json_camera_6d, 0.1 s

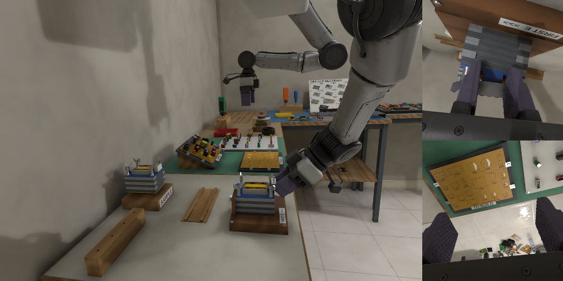R 162 -170 1118, 6 97 25, 30 -26 92, 94. L 178 116 659, -67 64 38, -20 33 -92, 29. Base. Camera 379, -7 -97 -25
{"right": {"position": [0.162, -0.170, 1.118], "rotation": [-0.951, -0.016, 0.310, 0.304, -0.256, 0.918], "gripper": 0.094}, "left": {"position": [0.178, 0.116, 0.659], "rotation": [0.714, 0.694, 0.089, -0.204, 0.328, -0.922], "gripper": 0.029}, "base": [0.000, 0.000, 0.000]}

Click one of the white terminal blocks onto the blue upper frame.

{"right": {"position": [0.162, -0.170, 1.118], "rotation": [-0.951, -0.016, 0.310, 0.304, -0.257, 0.918], "gripper": 0.094}, "left": {"position": [0.178, 0.118, 0.660], "rotation": [0.732, 0.680, 0.030, -0.207, 0.265, -0.942], "gripper": 0.000}, "base": [0.000, 0.000, 0.000]}
